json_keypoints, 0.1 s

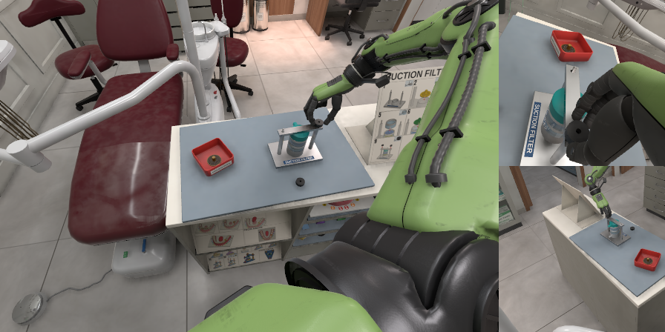R 440 -490 155, -14 11 -98, 62 78 0, 26, tips 14 25 124, 24 66 125, 6 66 125, -10 42 57. Base. Camera 112 -38 623, 50 -30 -81, -52 -86 0
{"arm": {"points": [456.9, -503.5, 272.9, 425.8, -508.0, 154.8, 454.3, -472.3, 154.8], "thumb": [13.9, 25.4, 124.2], "index": [23.9, 66.4, 124.9], "middle": [5.9, 65.7, 124.8], "ring": [-9.5, 41.6, 56.6]}, "base": [0.0, 0.0, 0.000]}

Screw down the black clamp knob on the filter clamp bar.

{"arm": {"points": [451.4, -491.3, 274.9, 430.1, -514.6, 155.9, 450.3, -463.8, 154.9], "thumb": [14.9, 21.4, 124.2], "index": [24.0, 71.0, 124.9], "middle": [5.9, 71.3, 124.8], "ring": [-9.5, 40.6, 61.6]}}
